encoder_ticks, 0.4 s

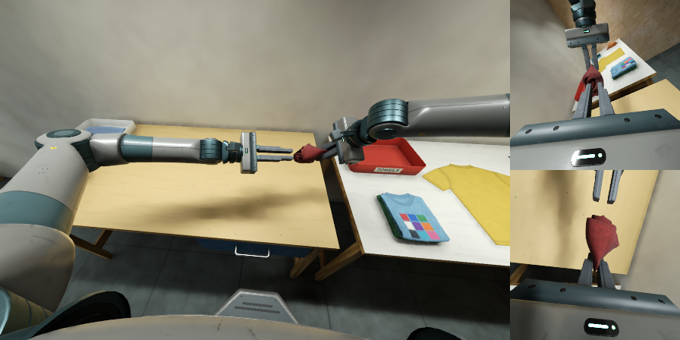R joints 112 50 -119 125 -109 51 -19, 612 -189 1039, 43 26 -86, 87 13 47, 10. L joints 77 41 -97 116 -141 1 -173, 576 -71 1069, 22 -96 -18, -87 -11 -47, 14. Torso joints 750. Base. Head 5 48. Camera 141 6 1473, 66 6 -75, 9 -100 0
3326,2616,696,3468,803,2626,1836,10,2927,2509,941,3369,438,2058,75,14,750,0,0,2048,2106,2594

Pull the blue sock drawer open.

3325,2616,697,3472,796,2628,1845,5,2925,2510,943,3370,438,2060,74,14,750,-88,-2,2049,2106,2594
